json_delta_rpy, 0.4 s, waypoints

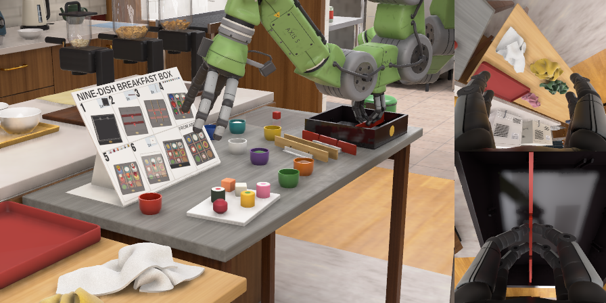R 419 -515 54, 0 -1 -100, 100 -2 0, 0, tips 19 -6 146, 18 8 146, -18 7 146, -18 -7 146. L 254 633 322, 27 26 -93, -69 72 0, 126, tips 18 74 147, 18 -74 147, -18 -74 147, -18 74 147. Base. Camera -494 1686 642, 53 -80 -28, -84 -55 0

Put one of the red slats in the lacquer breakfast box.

{"right": {"position": {"x": 0.3, "y": -0.3, "z": -15.8}, "rotation": {"roll": 0.4, "pitch": -0.2, "yaw": 0.2}, "thumb": {"thumb_x": -0.1, "thumb_y": 24.9, "thumb_z": -15.1}, "index": {"index_x": 0.0, "index_y": -35.8, "index_z": -24.8}, "middle": {"middle_x": 0.0, "middle_y": -33.9, "middle_z": -22.0}, "ring": {"ring_x": 0.0, "ring_y": 32.1, "ring_z": -21.0}}, "left": {"position": {"x": 0.1, "y": -0.4, "z": 0.1}, "rotation": {"roll": -0.1, "pitch": 0.2, "yaw": -0.8}}, "base": {"forward": -0.5, "left": -0.2, "turn_left": 0.0}}
